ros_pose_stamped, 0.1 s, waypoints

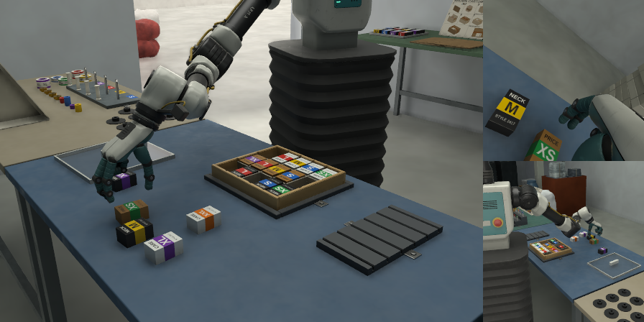R 417 -685 69, 0 0 -100, 28 -96 0, 71, tips 15 4 124, 24 89 125, 7 90 125, -10 40 66, -21 39 59. Base. Camera 1361 -738 499, -88 28 -38, 31 95 -2
pose: {position: {x: 0.4174, y: -0.6847, z: 0.0686}, orientation: {x: 0.990, y: 0.143, z: 0.001, w: 0.001}}
gripper: {position: 0.0708}
thumb: {thumb_x: 0.0147, thumb_y: 0.0037, thumb_z: 0.1244}
index: {index_x: 0.0240, index_y: 0.0893, index_z: 0.1255}
middle: {middle_x: 0.0067, middle_y: 0.0897, middle_z: 0.1248}
ring: {ring_x: -0.0098, ring_y: 0.0401, ring_z: 0.0663}
little: {little_x: -0.0211, little_y: 0.0391, little_z: 0.0592}
base: {forward: 0.0000, left: 0.0000, turn_left: 0.000}

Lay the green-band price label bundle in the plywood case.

pose: {position: {x: 0.4174, y: -0.6847, z: 0.0326}, orientation: {x: 0.990, y: 0.143, z: 0.002, w: 0.000}}
gripper: {position: 0.0706}
thumb: {thumb_x: 0.0148, thumb_y: 0.0038, thumb_z: 0.1244}
index: {index_x: 0.0240, index_y: 0.0901, index_z: 0.1254}
middle: {middle_x: 0.0067, middle_y: 0.0903, middle_z: 0.1258}
ring: {ring_x: -0.0100, ring_y: 0.0406, ring_z: 0.0652}
little: {little_x: -0.0216, little_y: 0.0392, little_z: 0.0589}
base: {forward: 0.0001, left: 0.0001, turn_left: 0.001}
